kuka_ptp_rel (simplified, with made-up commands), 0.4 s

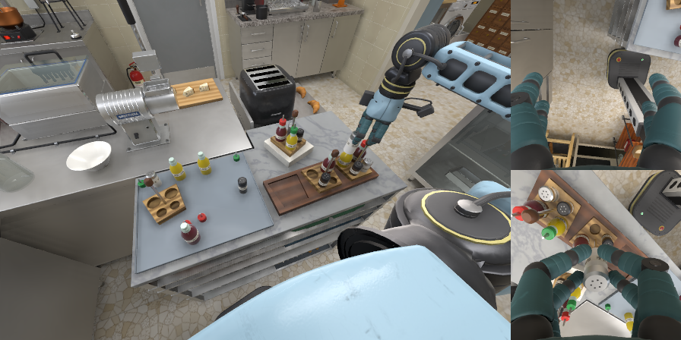R joints 73 112 -65 116 -80 95 63, 305 -496 257, 0 1 -100, -54 84 0, 5, tips 18 -12 128, 19 10 127, -19 22 131, -19 -21 130. L joints 10 120 7 116 -56 92 -64, 357 359 357, 0 0 -100, 0 -100 0, 112, tips 19 66 131, 19 -66 131, -19 -66 131, -19 66 131. Torso joints 800. Base. Head -30 52. Camera 116 -38 613, 53 -31 -79, -50 -87 0

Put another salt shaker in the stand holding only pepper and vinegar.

R: PTP_REL {A1 -4.43, A2 -2.24, A3 -14.73, A4 -0.31, A5 -7.61, A6 -17.48, A7 0.92}
R: GRIP(4.3)
L: PTP_REL {A1 0.11, A2 -0.09, A3 -0.14, A4 0.15, A5 -0.10, A6 -0.07, A7 0.07}
SET_torso({t1 0.8})
